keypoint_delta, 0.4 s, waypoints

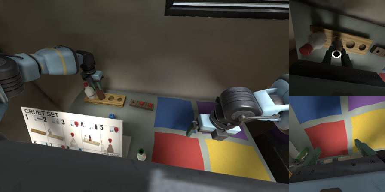R 241 425 166, 0 100 0, 99 0 -14, 110. L -307 479 508, 1 100 0, 99 -1 -14, 26. Base. Head 8 48. Camera 1408, 0 74 67, 100 0 0

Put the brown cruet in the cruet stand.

R500500500 L500509501495500499505500498
